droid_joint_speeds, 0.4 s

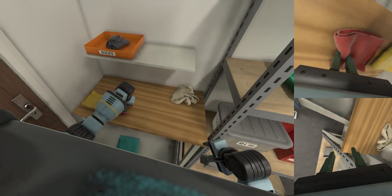R joints 0 17 -15 135 12 -93 83, 339 -198 894, 47 14 -87, 73 50 47, 48. L joints 40 15 -25 72 7 -93 21, 535 300 822, 17 28 -95, -10 96 26, 15. Torso joints 519. Base. Head 15 47. Camera 85 20 1443, 66 18 -73, 26 -97 0

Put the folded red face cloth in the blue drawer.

[0.00, 0.00, 0.00, 0.00, 0.00, 0.00, 0.00, 0.56, -0.01, 0.04, 0.05, 0.07, 0.07, -0.04, -0.03, 0.91, 0.000, 0.000, 0.000, 0.000, 0.00, 0.00]
